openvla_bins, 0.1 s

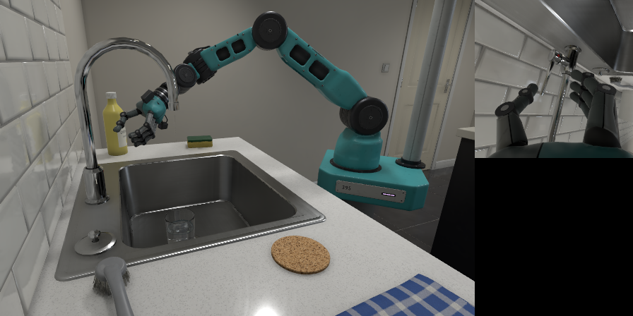R -287 -65 748, -55 73 -41, 83 44 -33, 48, tips 0 -32 122, 19 31 123, 0 31 123, -19 31 123. Camera 1226, 2 -95 -32

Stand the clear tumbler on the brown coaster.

138 132 134 129 141 124 135 128 125 128 128 130 128 128 130 128 128 131 128
